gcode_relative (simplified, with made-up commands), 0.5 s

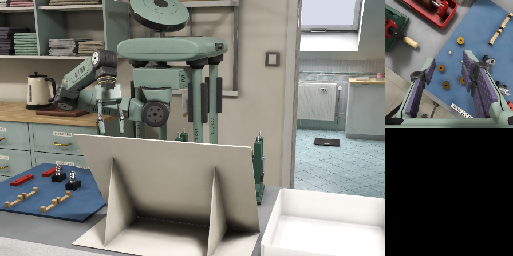R 622 22 1050, 37 28 -88, 60 -80 -1, 46. Base. Camera 1814 730 1358, -92 -33 -22, -34 94 -1

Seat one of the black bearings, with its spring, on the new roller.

G91 G1 X12.2 Y-131.2 Z-46.4 A5.5 B-7.6 C-20.6 S45.8
